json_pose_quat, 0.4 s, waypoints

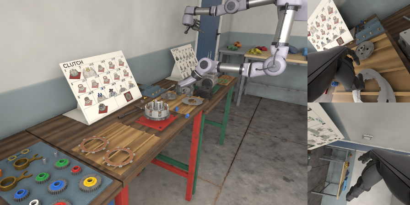R 643 -365 338, -59 -67 -45, 68 -71 16, 96, tips 15 -12 123, 26 105 124, 5 106 125, -16 106 122, -40 102 103. L 437 358 35, 0 0 -100, -93 -36 0, 15, tips 15 -25 109, 23 -67 110, 5 -43 74, -11 -40 66, -27 -38 59. Base. Camera -16 1408 492, 48 -78 -40, -84 -53 2
{"right": {"position": [0.643, -0.365, 0.338], "rotation": [0.260, 0.804, 0.278, -0.457], "gripper": 0.096, "thumb": [0.015, -0.012, 0.123], "index": [0.026, 0.105, 0.124], "middle": [0.005, 0.106, 0.125], "ring": [-0.016, 0.106, 0.122], "little": [-0.040, 0.102, 0.103]}, "left": {"position": [0.437, 0.358, 0.035], "rotation": [0.000, -0.823, 0.568, -0.001], "gripper": 0.015, "thumb": [0.015, -0.025, 0.109], "index": [0.023, -0.067, 0.110], "middle": [0.005, -0.043, 0.074], "ring": [-0.011, -0.040, 0.066], "little": [-0.027, -0.038, 0.059]}, "base": [0.000, 0.000, 0.000]}

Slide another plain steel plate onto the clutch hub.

{"left": {"position": [0.436, 0.359, 0.013], "rotation": [0.002, -0.826, 0.564, 0.003], "index": [0.022, -0.067, 0.110], "middle": [0.005, -0.044, 0.073], "little": [-0.027, -0.037, 0.059]}}
